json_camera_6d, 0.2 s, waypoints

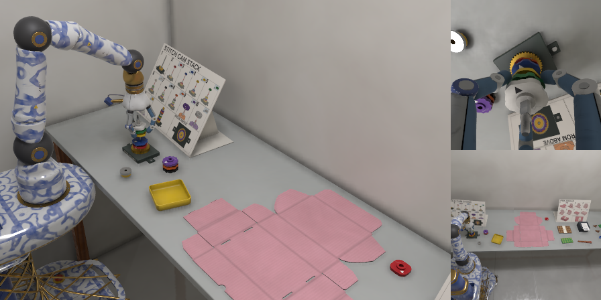R -300 -71 1660, -2 84 54, 36 -50 79, 47, tips 0 -31 147, 27 16 147, -28 16 147. Base. Camera 1719, 2 -84 -54
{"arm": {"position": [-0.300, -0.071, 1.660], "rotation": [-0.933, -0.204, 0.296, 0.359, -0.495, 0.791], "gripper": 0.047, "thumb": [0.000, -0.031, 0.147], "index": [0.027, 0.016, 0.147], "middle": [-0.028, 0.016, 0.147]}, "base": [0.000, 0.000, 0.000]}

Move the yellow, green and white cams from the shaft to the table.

{"arm": {"position": [-0.298, -0.103, 1.640], "rotation": [-0.933, -0.205, 0.296, 0.359, -0.495, 0.791], "gripper": 0.032, "thumb": [0.000, -0.022, 0.145], "index": [0.019, 0.010, 0.144], "middle": [-0.020, 0.012, 0.144]}, "base": [0.000, 0.000, 0.000]}
